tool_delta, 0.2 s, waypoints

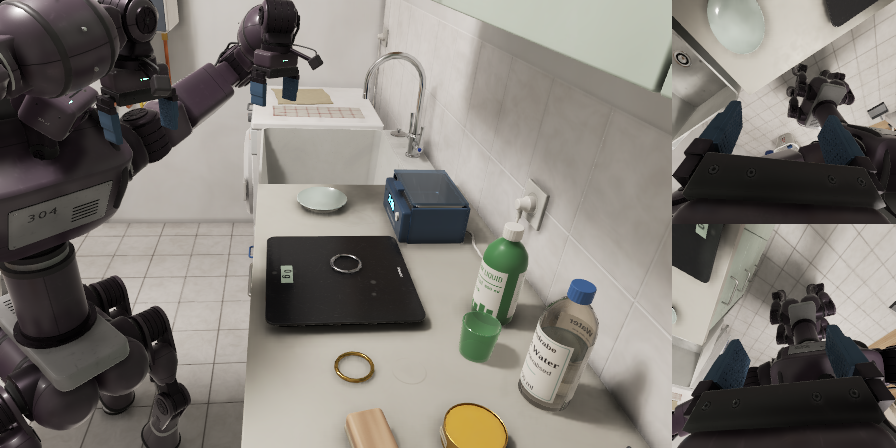R -310 294 807, 0 100 0, -63 0 -78, 94. L -124 325 1144, -4 100 -6, -59 -7 -80, 94. Camera 623, 3 50 87, 100 -6 0

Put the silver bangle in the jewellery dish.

R500500500 L507498510497500499500
